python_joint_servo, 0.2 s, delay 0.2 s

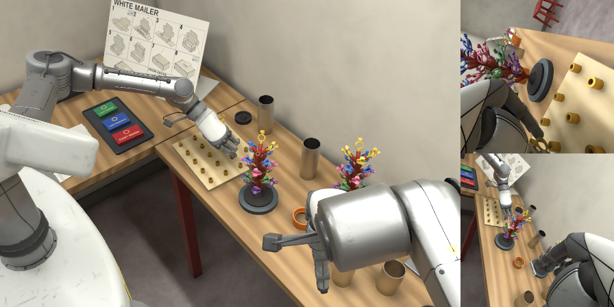R joints 80 96 -49 133 -71 64 -161, 388 -196 389, 0 0 -100, 71 70 0, 104, tips 9 -10 133, 25 112 135, 7 113 135, -11 113 131. L joints 47 73 -63 98 127 -37 -104, 635 326 45, 50 -16 -85, 17 98 -9, 7, tips 16 -33 135, 17 -67 136, 7 -47 80, -11 -43 71. Torso joints 722. Base. Camera 69 -405 960, 43 56 -71, 77 -64 -3
right.servo_j([1.403, 1.669, -0.853, 2.328, -1.240, 1.111, -2.815])
right.gripper.move(0.104)
right.move_thumb(0.009, -0.010, 0.133)
right.move_index(0.025, 0.112, 0.135)
right.move_middle(0.007, 0.113, 0.135)
right.move_ring(-0.011, 0.113, 0.131)
left.servo_j([0.826, 1.280, -1.093, 1.702, 2.210, -0.640, -1.807])
left.gripper.move(0.007)
left.move_thumb(0.016, -0.033, 0.135)
left.move_index(0.017, -0.067, 0.136)
left.move_middle(0.007, -0.047, 0.080)
left.move_ring(-0.011, -0.043, 0.071)
torso.move(0.722)
base.move(0.000, 0.000, 0.000)

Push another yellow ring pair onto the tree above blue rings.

left.servo_j([0.837, 1.294, -1.088, 1.717, 2.208, -0.647, -1.788])
left.gripper.move(0.000)
left.move_thumb(0.017, -0.042, 0.132)
left.move_index(0.018, -0.060, 0.134)
left.move_middle(0.007, -0.047, 0.076)
left.move_ring(-0.011, -0.043, 0.067)
